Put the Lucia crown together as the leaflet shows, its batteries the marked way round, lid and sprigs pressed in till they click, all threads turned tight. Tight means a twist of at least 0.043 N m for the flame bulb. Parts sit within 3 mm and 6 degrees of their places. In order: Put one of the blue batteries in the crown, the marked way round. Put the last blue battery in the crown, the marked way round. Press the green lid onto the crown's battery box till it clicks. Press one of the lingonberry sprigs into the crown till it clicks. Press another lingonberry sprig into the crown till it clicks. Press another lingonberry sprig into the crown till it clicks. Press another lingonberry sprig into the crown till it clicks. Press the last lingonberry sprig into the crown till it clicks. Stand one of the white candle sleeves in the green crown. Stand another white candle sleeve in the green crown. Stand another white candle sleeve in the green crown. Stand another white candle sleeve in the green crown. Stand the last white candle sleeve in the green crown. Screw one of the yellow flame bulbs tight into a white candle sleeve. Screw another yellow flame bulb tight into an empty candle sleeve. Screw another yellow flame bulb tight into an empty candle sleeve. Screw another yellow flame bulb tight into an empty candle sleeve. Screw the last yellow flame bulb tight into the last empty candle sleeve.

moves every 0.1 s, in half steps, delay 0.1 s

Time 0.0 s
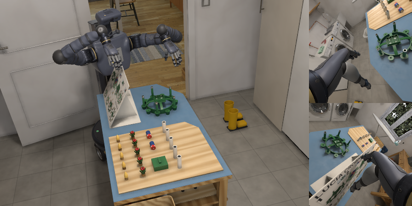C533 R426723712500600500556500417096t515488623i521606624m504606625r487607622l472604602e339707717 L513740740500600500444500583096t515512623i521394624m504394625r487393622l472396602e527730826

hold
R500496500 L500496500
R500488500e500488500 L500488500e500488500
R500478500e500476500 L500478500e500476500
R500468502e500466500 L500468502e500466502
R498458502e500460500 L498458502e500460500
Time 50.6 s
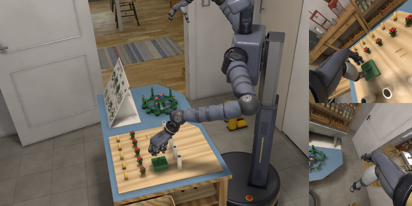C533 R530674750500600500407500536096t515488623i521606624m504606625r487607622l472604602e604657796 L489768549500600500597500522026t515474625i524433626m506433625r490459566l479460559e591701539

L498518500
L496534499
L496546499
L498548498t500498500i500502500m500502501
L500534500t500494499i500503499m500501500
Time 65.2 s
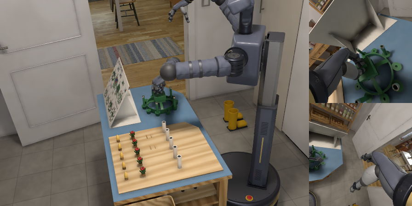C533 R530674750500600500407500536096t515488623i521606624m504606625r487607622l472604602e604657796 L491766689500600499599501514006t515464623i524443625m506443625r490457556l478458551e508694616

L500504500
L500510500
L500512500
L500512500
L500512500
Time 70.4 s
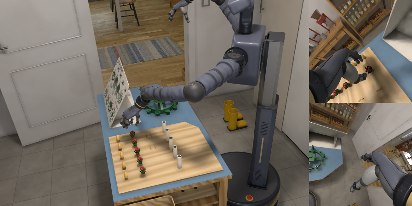C533 R530673750500600500407500536096t515488623i521606624m504606625r487607622l472604602e604657796 L452768607500600499599501515041t515481624i524426625m506426625r490459566l479460559e534693561

hold
hold
L498518500
L496538501502500500500
L498550500e485506514
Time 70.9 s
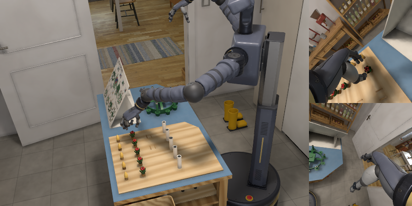C533 R530673750500600500407500536096t515488623i521606624m504606625r487607622l472604602e604657796 L451771607499600500599501515041t515481624i524426625m506426625r490459566l479460559e534694561

L498548500t500497500i500502500m500503500e488510513
L498534500500500500500t501494500r500500499e490510510
L502518500t500498500r499500500
L502506500t500494499i500503500m500503499r500500499
Lt501485497i499508499m500507498r500500497l500500498
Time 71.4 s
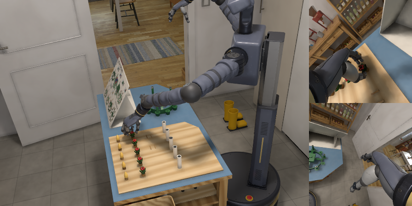C533 R530673750500600500407500536096t515488623i521606624m504606625r487607622l472604602e604657796 L451780607500600500599500515034t515477624i524428625m506429625r490460566l479460559e531696564

Lt500499500i500501500m500501500r500501500l500501500
Lt500495500i500502500m500503500r500500499l500500499
Lt501486497i499507499m500508498r500499498l500500498
Lt502476492i499512497m500512496r500500497
Lr500500497l501499498
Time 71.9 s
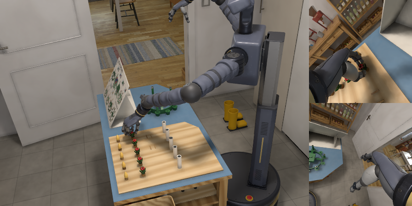C533 R530674750500600500407500536096t515488623i521606624m504606625r487607622l472604602e604657796 L451780607500600500599500515025t515471623i524431625m506432624r490459563l479461557e531696564

Lt502475491i498514496m500513495r500500497l501499498
Lt502476492l501499498
Lr500500497l500500498
L498498500r500499497l500500498
L500492500
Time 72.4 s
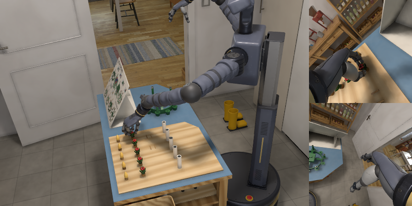C533 R530673750500600500407500536096t515488623i521606624m504606625r487607622l472604602e604657796 L451780607500600500599500515024t516471624i523432625m506433624r490459559l479460554e531696564

L500482500t502475491i499512497m500512496l500499498
L500466502r499499498
L503450505500502500500
L514432515500504500500
L525422531500506500500
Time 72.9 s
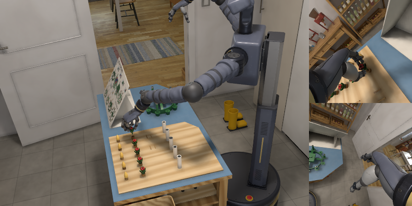C533 R530674750500600500407500536096t515488623i521606624m504606625r487607622l472604602e604657796 L452769609500600500599500513024t516471624i524432625m507433625r490458556l478459552e534693561

L543424558500510500500
L560432579500512500500e504478499
L569446593500514498500
L573460601500516498500
L577472602500518498500
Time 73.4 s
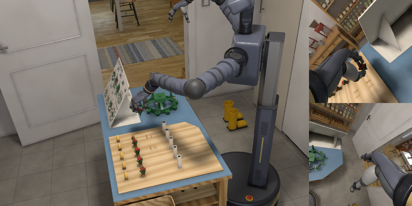C533 R530673750500600500407500536096t515488623i521606624m504606625r487607622l472604602e604657796 L468752630499600500600501502024t516471624i524432625m507433625r490458556l478459552e534689561

L577480602500518500500
L578490604500518500500e459484546
L578494606500518498500e453482555
L578498604500518498500e449488568
L578506604500518498500e448492579
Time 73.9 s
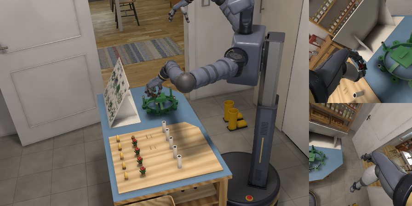C533 R530673750500600500407500536096t515488623i521606624m504606625r487607622l472604602e604657796 L490749658499600500599501485024t516471624i524432625m507433625r490458556l478459552e523686575

L578512604502516500500e448498589
L577520602502516500500e451504603
L577530600500516500500e455512612
L572540595500514498500e463522614
L557552576502510498500
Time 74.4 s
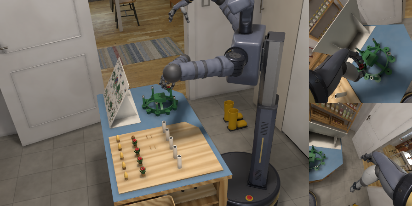C533 R530674750500600500407500536096t515488623i521606624m504606625r487607622l472604602e604657796 L510756686500600500596500471024t516471624i524432625m507433625r490458556l478459552e510688603

L540556555502508500500
L525552529500506500500
L511544512500504500500
L505534503
L500524500
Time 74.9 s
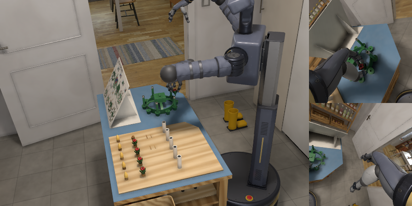C533 R530673750500600500407500536096t515488623i521606624m504606625r487607622l472604602e604657796 L517768694500600500594500466024t516471624i524432625m507433625r490458556l478459552e508696614

L500514500
L500510500e500502502
Le498494502
hold
hold
